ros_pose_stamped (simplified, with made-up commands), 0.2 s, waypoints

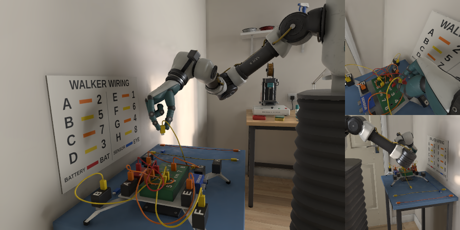R 489 -409 206, 22 31 -92, 86 -51 3, 0, tips 15 38 124, 16 60 125, 7 45 63, -10 42 56, -22 42 51. Base. Camera 883 -24 324, -74 -65 -16, -66 75 -4
pose: {position: {x: 0.4885, y: -0.4089, z: 0.2061}, orientation: {x: -0.850, y: -0.488, z: -0.179, w: 0.082}}
gripper: {position: 0.0000}
thumb: {thumb_x: 0.0146, thumb_y: 0.0375, thumb_z: 0.1239}
index: {index_x: 0.0155, index_y: 0.0600, index_z: 0.1252}
middle: {middle_x: 0.0067, middle_y: 0.0451, middle_z: 0.0631}
ring: {ring_x: -0.0104, ring_y: 0.0422, ring_z: 0.0558}
little: {little_x: -0.0220, little_y: 0.0421, little_z: 0.0508}
base: {forward: 0.0000, left: 0.0000, turn_left: 0.000}

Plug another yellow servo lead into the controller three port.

pose: {position: {x: 0.4887, y: -0.4108, z: 0.1917}, orientation: {x: -0.880, y: -0.421, z: -0.209, w: 0.063}}
gripper: {position: 0.0004}
thumb: {thumb_x: 0.0163, thumb_y: 0.0523, thumb_z: 0.1185}
index: {index_x: 0.0176, index_y: 0.0455, index_z: 0.1201}
middle: {middle_x: 0.0066, middle_y: 0.0445, middle_z: 0.0633}
ring: {ring_x: -0.0106, ring_y: 0.0424, ring_z: 0.0556}
little: {little_x: -0.0216, little_y: 0.0421, little_z: 0.0506}
base: {forward: -0.0002, left: 0.0000, turn_left: 0.000}
